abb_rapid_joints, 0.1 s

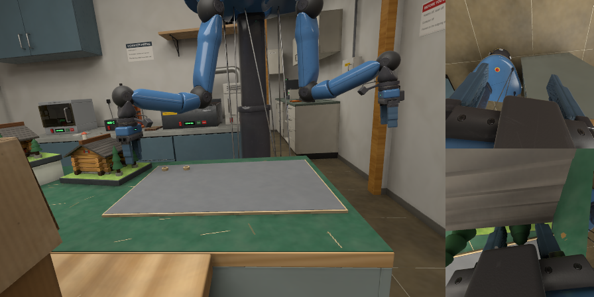R joints 57 9 92 0 -101 50, 302 -562 55, 0 0 -100, -95 30 0, 46. L joints 35 -5 118 0 -108 27, 352 406 110, 7 5 -100, 88 -47 4, 94. Torso joints 843. Base. Camera 1175 -316 271, -97 9 -23, 11 99 -7
T_ROB_R: MoveAbsJ [57.2,8.8,92.3,-0.1,-101.0,50.2], vmax, fine, tool0;
T_ROB_R: g_MoveTo 45.5;
T_ROB_L: MoveAbsJ [35.0,-4.9,118.0,0.0,-108.2,27.1], vmax, fine, tool0;
T_ROB_L: g_MoveTo 94.0;
Set_torso [842.5];
Set_base [0.0,0.0,0.0];

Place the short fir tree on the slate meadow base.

T_ROB_R: MoveAbsJ [56.9,7.3,99.2,0.0,-104.4,50.6], vmax, fine, tool0;
T_ROB_L: MoveAbsJ [35.1,-4.9,118.0,0.0,-108.1,27.0], vmax, fine, tool0;
Set_base [0.1,-0.1,0.0];
